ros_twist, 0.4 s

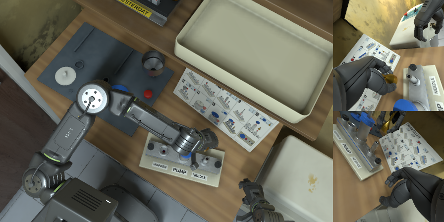R 453 -338 127, 0 0 -100, 77 64 0, 33, tips 13 17 104, 20 62 105, 5 62 105, -8 34 55, -18 32 50. L 490 -131 193, 0 1 -100, -85 53 0, 21, tips 13 -22 104, 20 -56 105, 5 -56 105, -8 -35 47, -18 -35 42. Base. Camera 182 -125 1251, 29 17 -94, 60 -79 5

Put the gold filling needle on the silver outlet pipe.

right_twist: {linear: {x: 0.000, y: 0.000, z: 0.000}, angular: {x: 0.00, y: 0.00, z: 0.00}}
right_gripper: {position: 0.033}
right_thumb: {thumb_x: 0.000, thumb_y: 0.000, thumb_z: 0.000}
right_index: {index_x: 0.000, index_y: 0.000, index_z: 0.000}
right_middle: {middle_x: 0.000, middle_y: 0.000, middle_z: 0.000}
right_ring: {ring_x: 0.000, ring_y: 0.000, ring_z: 0.000}
right_little: {little_x: 0.000, little_y: 0.000, little_z: 0.000}
left_twist: {linear: {x: -0.021, y: -0.040, z: -0.058}, angular: {x: 0.00, y: 0.00, z: 0.00}}
left_gripper: {position: 0.006}
left_thumb: {thumb_x: 0.000, thumb_y: 0.000, thumb_z: 0.000}
left_index: {index_x: 0.000, index_y: 0.000, index_z: 0.000}
left_middle: {middle_x: 0.000, middle_y: 0.000, middle_z: 0.000}
left_ring: {ring_x: 0.000, ring_y: 0.000, ring_z: 0.000}
left_little: {little_x: 0.000, little_y: 0.000, little_z: 0.000}
cmd_vel: {linear: {x: 0.000, y: 0.000}, angular: {z: 0.000}}
